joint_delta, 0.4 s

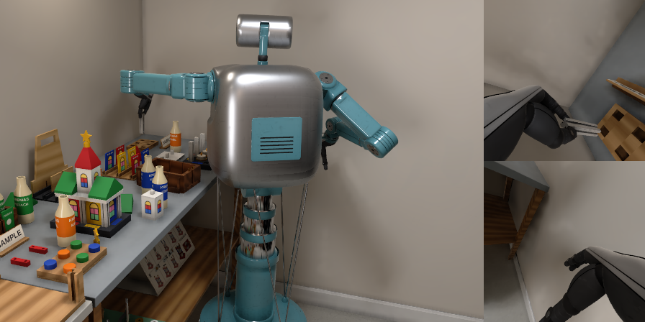R joints -44 34 24 144 31 -64 16, 249 -350 0, -9 0 -100, 100 0 -9, 96, tips 15 -12 123, 21 106 124, 4 106 125. L joints 93 51 -93 63 91 -45 -24, 658 406 145, 13 22 -97, -86 51 0, 5, tips 15 -32 124, 16 -59 126, 7 -45 63. Torso joints 319. Base. Camera -1628 511 664, 92 -24 -31, -24 -97 4

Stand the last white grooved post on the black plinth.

R494499506498505507496500 L504504497512492500511495t501490497i502510496m500500500 B486482516
